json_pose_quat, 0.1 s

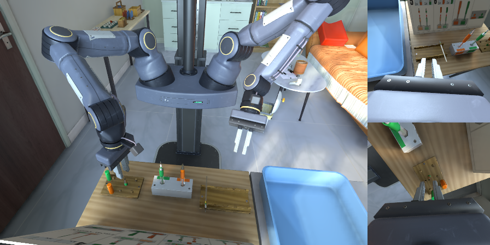R 555 -155 855, 0 0 -100, 93 -35 0, 20. L 470 211 907, 74 -21 -64, -27 -96 0, 15. Base. Camera 968 84 1401, -78 -8 -62, -11 99 0
{"right": {"position": [0.555, -0.155, 0.855], "rotation": [0.001, -0.823, -0.568, 0.000], "gripper": 0.020}, "left": {"position": [0.470, 0.211, 0.907], "rotation": [0.057, 0.898, -0.124, 0.419], "gripper": 0.015}, "base": [0.000, 0.000, 0.000]}

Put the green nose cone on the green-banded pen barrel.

{"right": {"position": [0.555, -0.154, 0.855], "rotation": [0.001, -0.821, -0.571, -0.001]}}
